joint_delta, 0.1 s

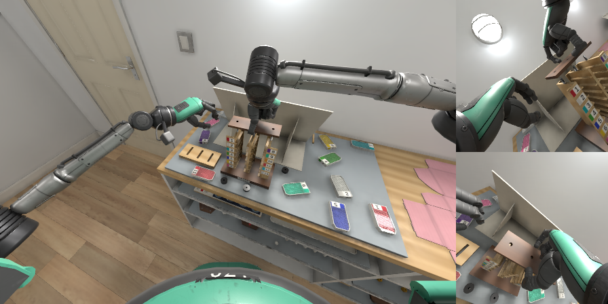R joints 98 36 -90 112 58 -96 96, 483 -83 242, 0 0 -100, 93 -38 0, 31, tips 16 17 108, 16 79 108, 6 45 62, -10 43 56, -22 42 51. L joints 39 47 -42 105 86 -27 -27, 547 61 217, 39 -51 -76, -47 60 -64, 23, tips 15 -28 125, 24 -66 126, 7 -65 126, -10 -40 66, -21 -39 59. Torso joints 334. Base. Head 0 45. Camera 100 0 540, 68 0 -74, 0 -100 0

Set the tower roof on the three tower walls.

R505505492503504511504485t500511497i501489496m500500500r500500500l501499501 L500500500501499500501501t499500500i500499500m500500500r500500500l500500500
